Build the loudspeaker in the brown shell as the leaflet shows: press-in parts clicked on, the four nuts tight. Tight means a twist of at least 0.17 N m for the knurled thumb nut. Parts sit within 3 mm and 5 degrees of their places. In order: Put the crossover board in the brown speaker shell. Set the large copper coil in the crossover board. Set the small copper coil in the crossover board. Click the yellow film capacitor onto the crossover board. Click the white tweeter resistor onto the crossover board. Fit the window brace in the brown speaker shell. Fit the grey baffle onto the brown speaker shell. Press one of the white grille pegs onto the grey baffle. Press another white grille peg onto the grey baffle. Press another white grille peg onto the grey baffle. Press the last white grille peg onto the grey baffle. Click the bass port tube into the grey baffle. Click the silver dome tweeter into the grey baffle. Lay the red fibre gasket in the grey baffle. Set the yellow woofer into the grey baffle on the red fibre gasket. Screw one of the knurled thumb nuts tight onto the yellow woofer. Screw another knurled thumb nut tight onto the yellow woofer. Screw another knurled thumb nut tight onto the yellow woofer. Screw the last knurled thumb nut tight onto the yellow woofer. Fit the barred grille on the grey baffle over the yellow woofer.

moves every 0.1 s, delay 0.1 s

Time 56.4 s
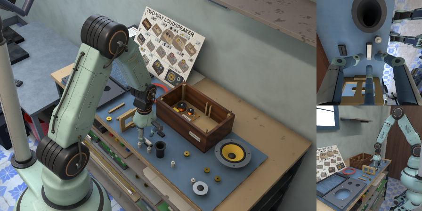C544 R489764477500600500403500478029t500478646i520511646m481511647e465625445

R500511501
R500510500
R500507500
R500504500
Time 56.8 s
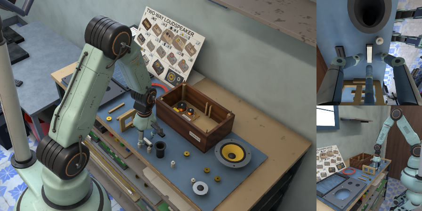C544 R489769478500600500403500478029t500478646i520511646m481511647e468628448

R500503500
hold
hold
Rt500504500i496498500m504498500
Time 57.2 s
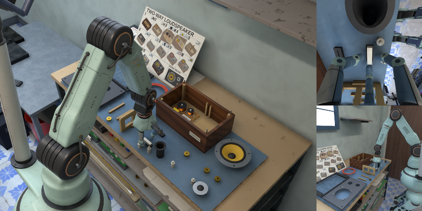C544 R489770478500600500403500478029t500478646i520511646m481511647e468628449

hold
Rt500504500i496498500m505497500
Rt500504500i496498500m505497500
Rt500504500i496498500m505497500
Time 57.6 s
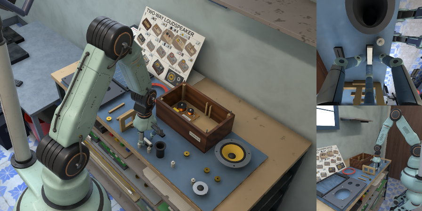C544 R489770478500600501403500478020t500482646i516510646m485509647e468628449

Rt500504501i496497500m505497500
Rt500504500i496497500m500500499
Rt500505500i500499500m500500499
Rt500503499i496498498m506497497
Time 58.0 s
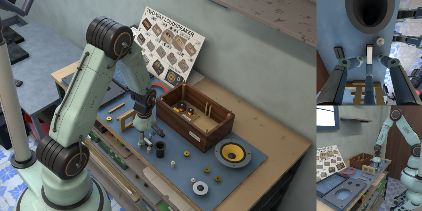C544 R489770478500600501403500478014t500486647i513508647m487508647e468628449

Rt500507496i489494494m514492494
R500500500t500510494i485491491m517490491
hold
Rt500511494i484491490m517491490
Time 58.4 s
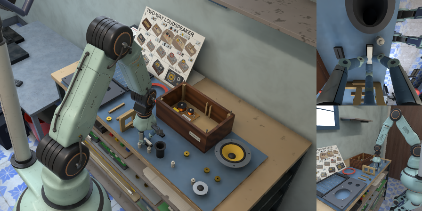C544 R489770478500600501403500478010t500488646i512507646m489506647e468628449

hold
Rt500512493i483490489m519490488
R501498499t500513492i482489488m520489487
R501486499t500513493
R501472500m520489488
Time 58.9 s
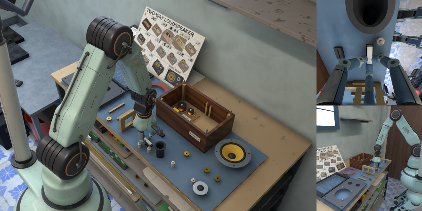C544 R489770478500600501403500478010t500488646i512507646m489506646e468628448

R502461502m519490488
R506456505
R517461514
R528470523
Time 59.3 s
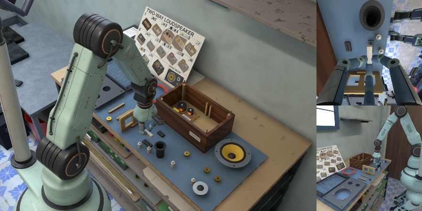C544 R490754478500600501403501478009t500488646i512507646m489506646e461620439

R536479528
R539483530
R541484532
R540485531
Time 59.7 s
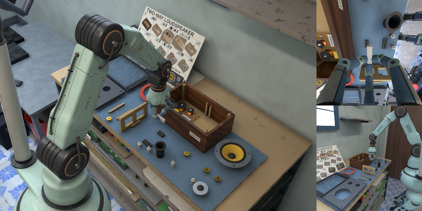C544 R504743490500600500403500478009t500488646i512507646m489506646e464622441

R540486531
R539487531
R535494528
R530503523
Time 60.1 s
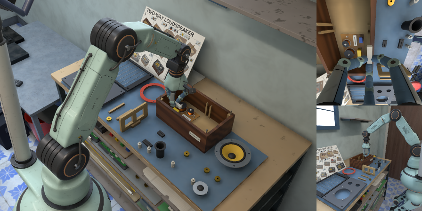C544 R521737503500600500403500478009t500488646i512507646m489506646e472630448

R521516517
R514527511
R507536506
R502539502
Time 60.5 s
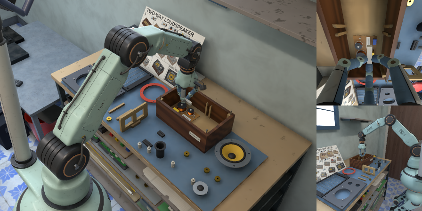C544 R531741510500600500403500478009t500488646i512507646m489506646e480640455

R500540500
R500535499
R500524499
R500511500
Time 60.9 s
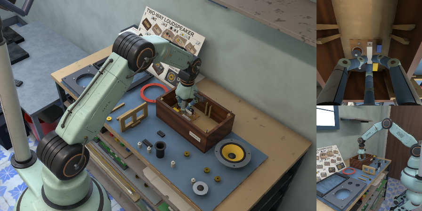C544 R532757511500600500403500478009t500488646i512507646m489506646e484648459

R499503500
R499501500
hold
hold
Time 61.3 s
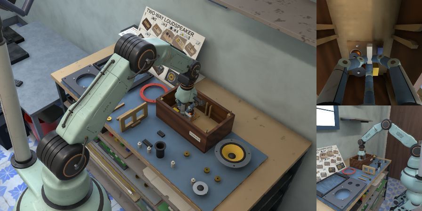C544 R532762511500600500403500478009t500488646i512507646m489506646e484649460

R500501501499501501500t500520488i473485480m526486481
R499502501498502502500t500524484i469482474m531483475
R499504501i468482474
R500505500t500524484
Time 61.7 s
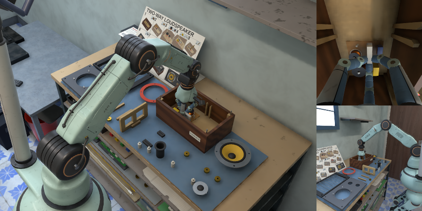C544 R532763512498600499402498479008t500489645i512507646m490506646e485650460

R501506499502501501500
R501507499503501502500
R501509499503500502500
R501510499503500503500
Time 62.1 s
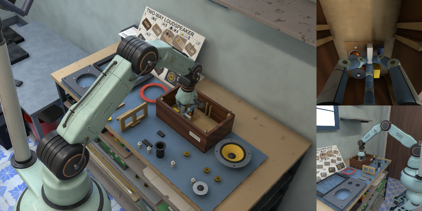C544 R532765512497600501402497480008t500490644i511508646m490507646e486652460

R501512498503500503500t500522486i470480474m531482474
R501514497502500503500
R501515498i471481476m532481472
R501514498
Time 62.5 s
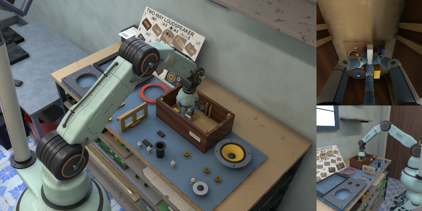C544 R532766512493600505402495479007t500490644i510508644m490507646e487653460

R500511498499500499500
R499507499498500497500
R499503500497501497500
R499500500496501497500
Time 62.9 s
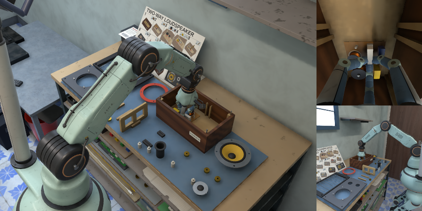C544 R532766512496600503402496479007t500490644i510508645m490507646e487652460

R499499499
R500499499
R500499499500500500500
hold
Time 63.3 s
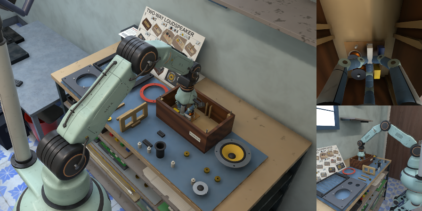C544 R532765512498600499402498480008t500490644i511508645m490506646e485652461

hold
R500494500t500521487i471482477m529483476
R500488500t500519489i474484481m526484480
R500490500t500517490i476485483m524486482
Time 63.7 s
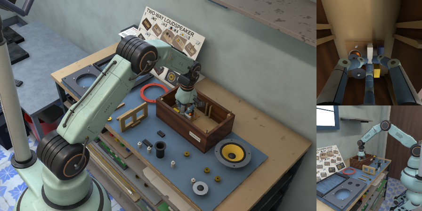C544 R532764512498600499402498480008t500489645i511508645m490506646e485652461

Rt500516491i478486485m522487484
Rt500515492i479487486m521488486
Ri480487486m520489486
Rt500517490i477486483m523487483
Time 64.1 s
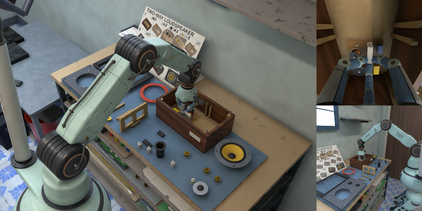C544 R532762512498600499402498480008t500489645i511508646m490506646e485650460

R500502500501498501500t500525483i469481473m531482473
R501503499502496502500t500526483i468481472m532482472
R501503499m533482472
R501503500t500525483i468480472
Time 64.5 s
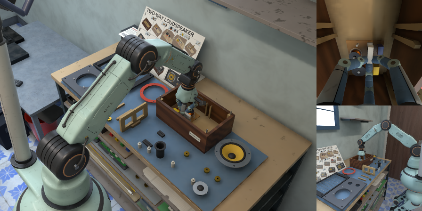C544 R532763511497600500403497477007t500489645i510508645m490505646e485651460

R500506500501499501500
R501508499503499502500
R501509499503500502500
R501511498503500502500i473477474m533483472
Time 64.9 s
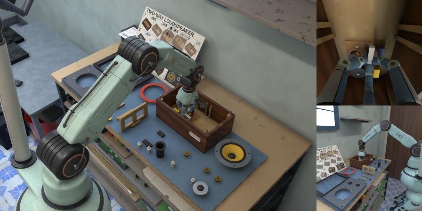C544 R532765511495600503403496475006t500490645i507510644m490505646e486652460

R501512498503500503500
R501514498502500503500i474475474m535483470
R501514498501501502500t500523485i473477475m534482470
R500512498
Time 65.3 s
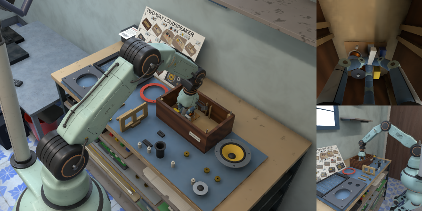C544 R532766512492599507403494475006t500491643i505512644m490505646e488653459

R500508499498500499500
R499504499496500498500
R499500500495500497500
R499497500495500497500
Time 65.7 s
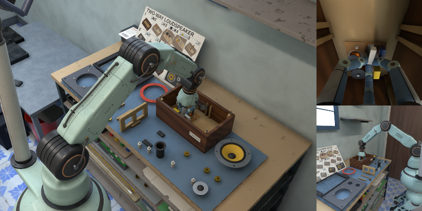C544 R532766511494600504403495475006t500491644i505511644m490505646e487652459

R499496500
hold
R500498500t500524484i478476477m536486470
Ri482476479m537488470
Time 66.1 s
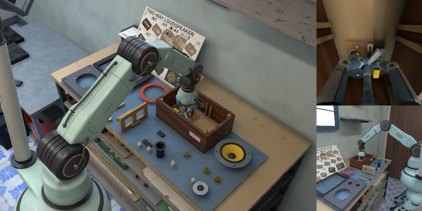C544 R532765511496600501403497475001t500492643i494510639m495497642e486652460

R500500500t500519487i489482486m526493480
Rt500520487i489482485m527493479
Rt500498504i513496509m501508506
Ri513496509m501509505
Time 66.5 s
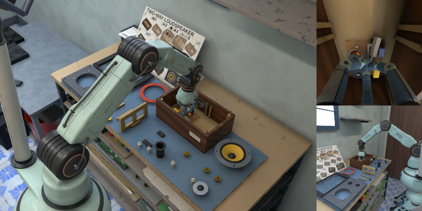C544 R532765511496600501403497475002t500493644i493507638m493494642e486652460

Rt500502502i510496507m503508504
R500493500t500506499i501497501m506504500
R500480500t500505498i496496498m508499497
R500482500t500505497i495496497m508497496
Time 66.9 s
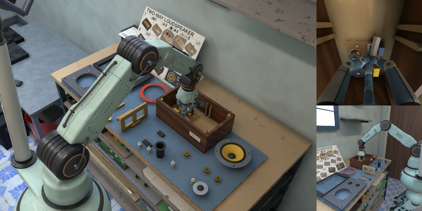C544 R532762511496600501403496475000t500492648i505504647m492503648e486651460

Ri494495497m508497496
R500500500
Rt500505498i495496497
R500490500
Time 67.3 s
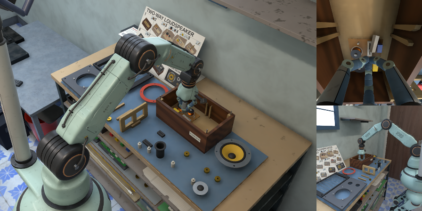C544 R532759511496600501403496475000t500492647i505504647m492502648e485649459

R500476500
R500472500500503500500
R500476499500507500500
R501484499500512500500
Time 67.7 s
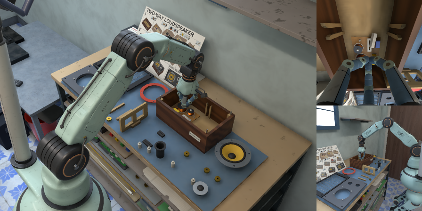C544 R532750511496600501402497479000t500492647i505504647m492502648e483645457

R501491499500516500500i496496497m507498497
R501496499500519500500
R501498499500520500500
R501498498500520500500t500499499i501499499m502500498
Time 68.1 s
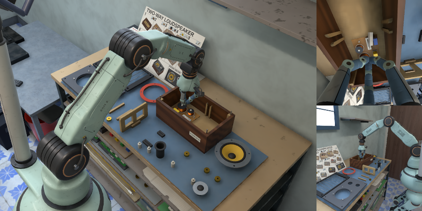C544 R532746511497600502400497499000t500492647i505504647m492502648e482642455

R502497498500521500500t500484500i515507501m488509500
R502497498500526500500t500476499i527514500m475516499
R502498498501533500500t500472500i527515500m474516500
R502498497501536500500
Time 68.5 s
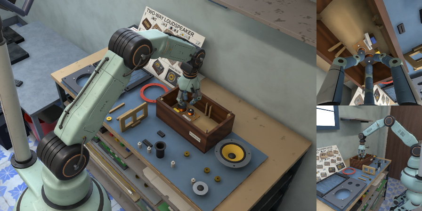C544 R533745510498600503408497539035t500474647i522512647m478512647e481641454

R502499497501537501500
R502499498501537501500
R502499498501537501500
R502499497501537501500
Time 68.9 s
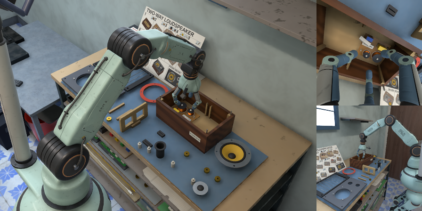C544 R534744509500600506442495581064t500460647i535520647m465519647e481640453

R502500497502537502500
R502500498502536502500
R502500497502537502500
R502500497502537502500
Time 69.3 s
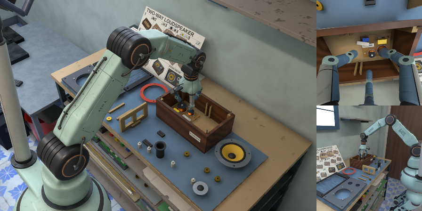C544 R535744508501600508494492599064t500460647i535520647m465520647e481638451

R502500497502537503500
R502500498502537503500
R502500498502537503500
R502500497502537503500
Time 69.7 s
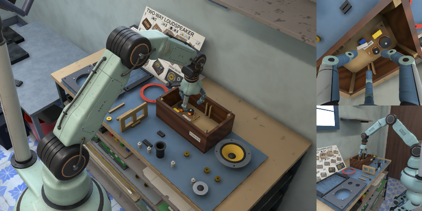C544 R536744507502599511548490587064t500460647i535520647m465520647e481637450

R502501497503537503500
R502501498503536503500
R502501497503536504500
R502502497503536504500
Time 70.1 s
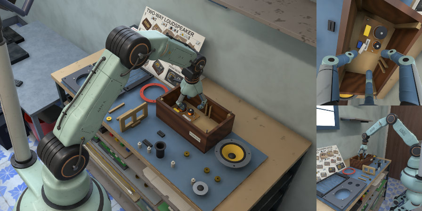C544 R537745506504599513587490549064t500460647i535520647m465520647e481636449

R502502497503536504500
R502502498503534504500
R501502498503529504500
R501503498502525503500
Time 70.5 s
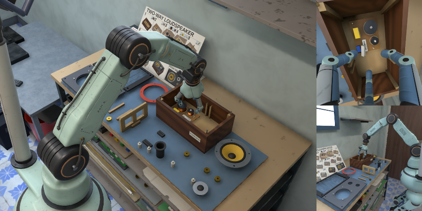C544 R537745505505599515600494504064t500460647i535520647m465520647e481636448

R501502498502521502500
R501503499502519502500
R501504499502519503500
R501507499502517503500
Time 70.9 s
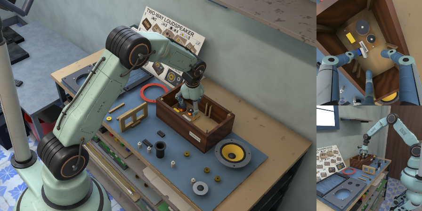C544 R538747504506598516595499467064t500460647i535520647m465520647e481636447

R501511499502515502500
R500520499501510501500
R500529499
R500526500
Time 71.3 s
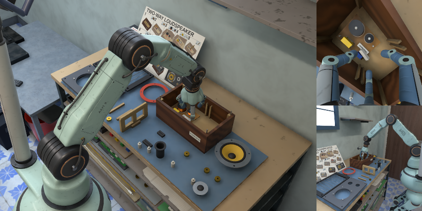C544 R538753504507598517587503450064t500460647i535520647m465520647e483638448

R500514500
R499505500
R500502500
hold
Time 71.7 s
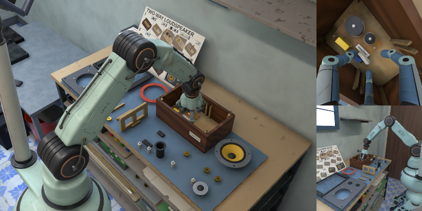C544 R538759504507598517587503450064t500460647i535520647m465520647e485641450

hold
hold
R500505500502499499500
R500510500503499498500
R500513501502500498500
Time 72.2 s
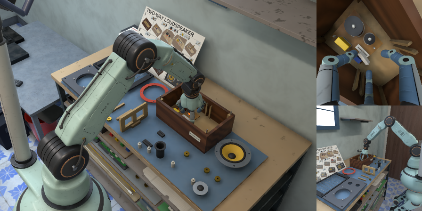C544 R538760504507598518587503451064t500460647i535520647m465520647e485641450

R501512502
R500509502
R500506501
hold
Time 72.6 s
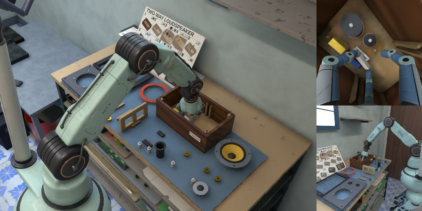C544 R539765505509598520587502451064t500460647i535520647m465520647e486644452

hold
Rt500506500i495498500m505498500
hold
Rt500506500i495498500m505498500
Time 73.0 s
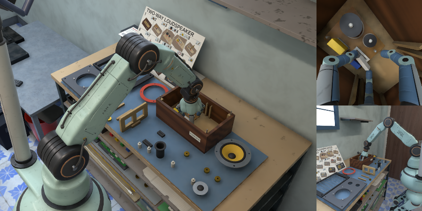C544 R539766505509598520587502451062t500461647i534519647m466519647e487644452

Rt500506500i495497500m505497500
Rt500502500i495497500m505497500
Ri495497500m500499500
Rt500500499i495497500
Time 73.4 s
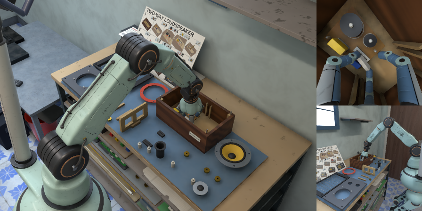C544 R539766505509598520587502451050t500467648i527516647m470518647e487644452

Ri495497500
Ri495497500
Ri495497500
Ri495497500
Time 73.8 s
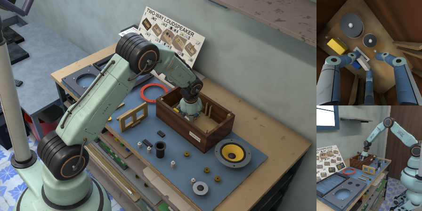C544 R539766505509598520587502451047t500466647i521513647m469518647e487644452

Ri495497500
Ri495497500
Ri495497500
Ri495497500
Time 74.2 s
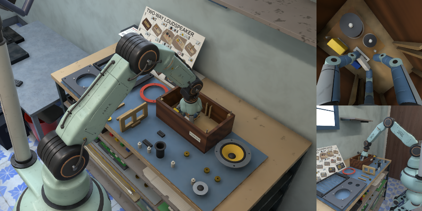C544 R539766505509598520587502451042t500466647i516509647m469518647e487644452

Ri495497500
Ri495497499
Ri495497499
Ri495497500
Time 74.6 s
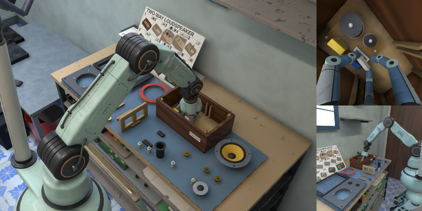C544 R539766505509598520587502451038t500466647i510506647m469518647e487644452

hold
Ri496497500
Rt500504499i496497497m507496498
Rt500509498i492495494m512493496
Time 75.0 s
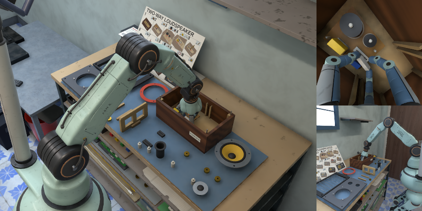C544 R539766505509598520587502451035t500466647i506503647m469518647e487644452

Rt500512496i489494491m516491494
Rt500512496m513490495
Ri495497497m511487496
Rt500511497i497498499m510486496
